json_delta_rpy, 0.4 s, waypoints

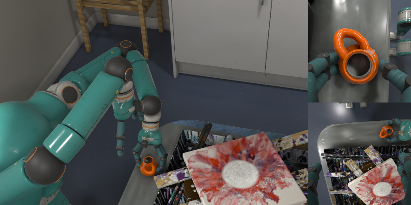R 438 28 376, 0 0 -100, 0 100 0, 126, tips 0 -75 146, 12 74 147, -12 74 147. L 406 199 22, 2 -42 -91, -100 -2 -1, 59, tips 0 37 145, 12 -38 147, -12 -40 147. Camera 872 -807 1339, -28 68 -67, 95 31 -8

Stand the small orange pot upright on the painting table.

{"left": {"position": {"x": 0.0, "y": -0.1, "z": 0.0}, "rotation": {"roll": -0.1, "pitch": 0.1, "yaw": 0.0}, "grip": 0.53, "thumb": {"thumb_x": 0.0, "thumb_y": 4.2, "thumb_z": 0.1}, "index": {"index_x": 0.0, "index_y": -4.6, "index_z": 0.1}, "middle": {"middle_x": 0.0, "middle_y": -4.3, "middle_z": -0.1}}}
